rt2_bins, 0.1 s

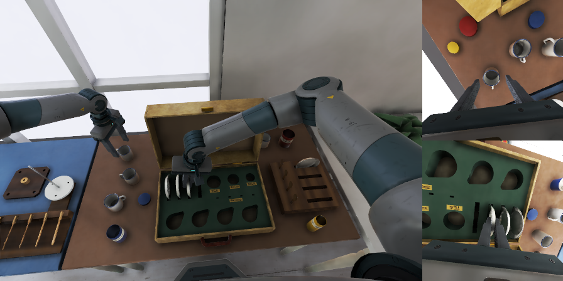R 476 55 74, 0 20 -98, 0 98 20, 10. L 670 338 90, 0 0 -100, -95 31 0, 76. Base. Head -5 53. Camera 131 -5 803, 60 -6 -80, -9 -100 0

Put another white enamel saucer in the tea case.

0 128 128 128 128 128 128 254 128 128 128 128 128 128 103 128 128 128 128 128
